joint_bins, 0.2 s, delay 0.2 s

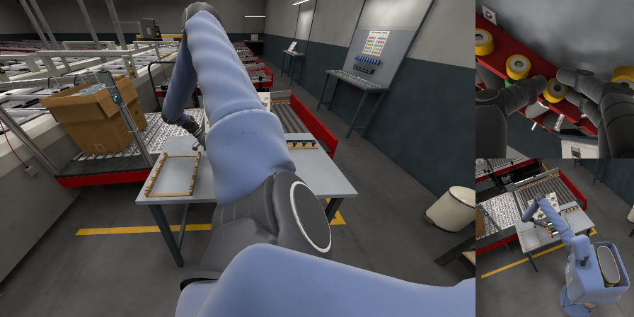R joints -45 131 -14 91 -70 36 141, 392 -841 57, -65 -7 -76, 56 -72 -41, 18, tips 0 -22 177, 15 11 175, -15 25 179. Torso joints 673. Base. Head -74 37. Camera 79 -93 653, 22 -77 -60, -96 -28 0

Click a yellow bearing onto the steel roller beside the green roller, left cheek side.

128 128 128 128 128 128 128 55 128 124 128 128 135 129 128 132 127 128 128 128 128 128 128
